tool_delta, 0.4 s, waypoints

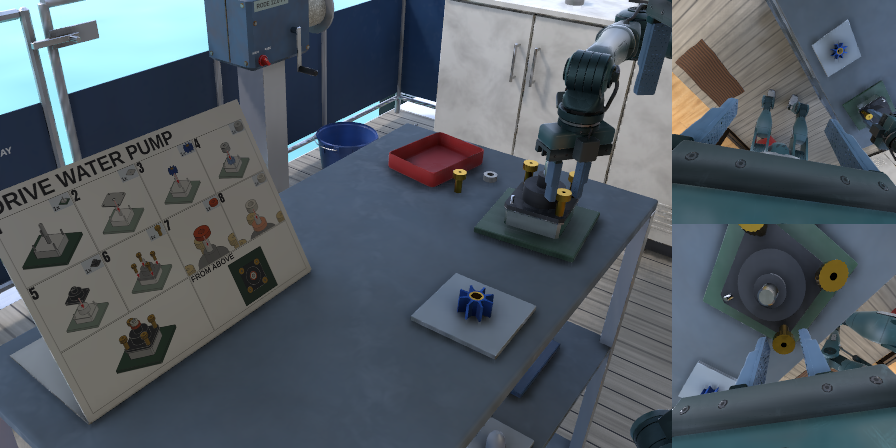R 389 546 984, 0 100 0, 97 0 23, 38. L 335 242 614, 0 100 0, -9 0 100, 110. Base. Camera 1510, 0 53 85, 100 -1 0

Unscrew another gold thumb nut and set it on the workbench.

R500500500500500536478 L500500500 B500500500
